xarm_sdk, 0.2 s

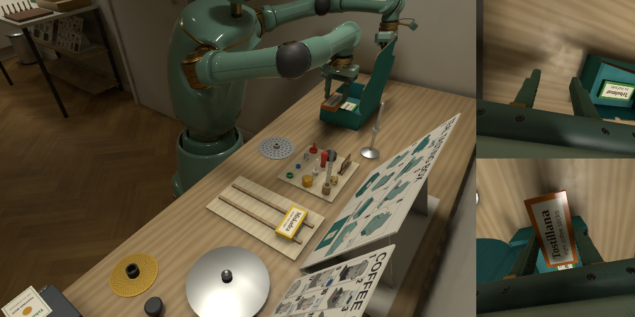R 550 -24 118, 0 -1 -100, -96 28 0, 52. L 698 293 133, 12 -17 -98, -28 -95 14, 44. Base. Camera 625 -1056 666, -32 70 -63, 93 37 -6
right.set_servo_cartesian([550.4, -24.4, 118.2, -179.9, -0.6, -106.2])
right.set_gripper_position(403)
left.set_servo_cartesian([697.6, 292.6, 133.0, 172.1, -9.1, -15.0])
left.set_gripper_position(342)
base.move(0.0, 0.0, 0.0)

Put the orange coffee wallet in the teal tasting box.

right.set_servo_cartesian([569.0, 23.4, 114.9, -179.5, -0.1, -106.2])
right.set_gripper_position(359)
left.set_servo_cartesian([697.6, 292.6, 133.0, 172.0, -9.1, -15.0])
